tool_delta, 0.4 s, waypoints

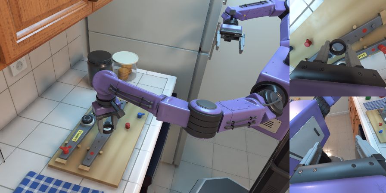R 417 430 976, -17 44 -88, -98 1 19, 94. L -96 646 649, 0 100 -1, -88 0 -47, 44. Camera 742, 5 60 80, 100 -8 0

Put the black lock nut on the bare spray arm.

R500500500500500500500 L442478506500499457495
